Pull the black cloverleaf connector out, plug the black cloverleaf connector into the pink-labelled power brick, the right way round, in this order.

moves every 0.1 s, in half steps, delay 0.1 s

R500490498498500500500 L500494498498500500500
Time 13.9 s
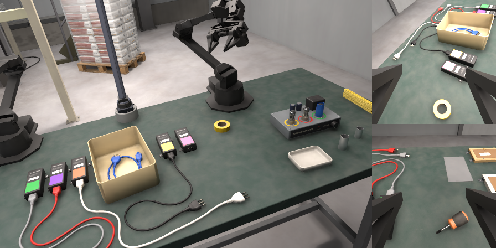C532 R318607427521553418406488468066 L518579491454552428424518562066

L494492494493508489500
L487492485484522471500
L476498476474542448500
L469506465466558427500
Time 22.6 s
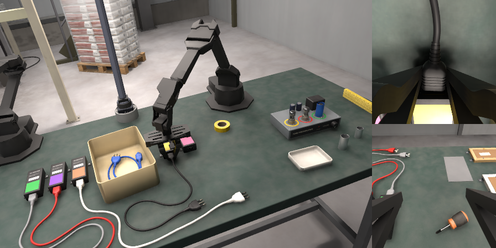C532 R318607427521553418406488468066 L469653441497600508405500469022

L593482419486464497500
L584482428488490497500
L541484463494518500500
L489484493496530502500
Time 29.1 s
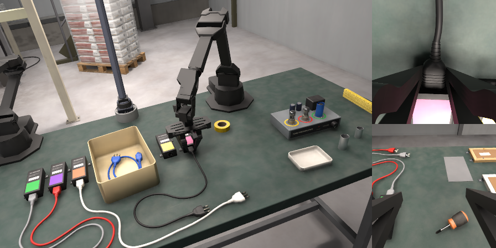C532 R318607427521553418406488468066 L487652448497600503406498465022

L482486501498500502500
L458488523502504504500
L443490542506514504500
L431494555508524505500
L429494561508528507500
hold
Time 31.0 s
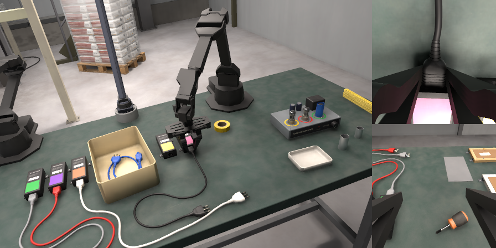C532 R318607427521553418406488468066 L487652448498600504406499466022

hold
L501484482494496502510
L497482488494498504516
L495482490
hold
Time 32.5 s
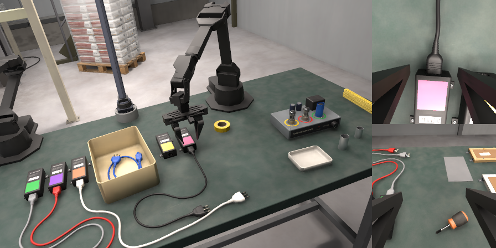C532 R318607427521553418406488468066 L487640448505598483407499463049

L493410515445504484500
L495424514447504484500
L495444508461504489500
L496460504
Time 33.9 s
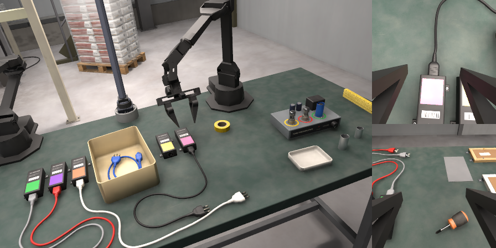C532 R318607427521553418406488468066 L485627452516587453406498465055

done
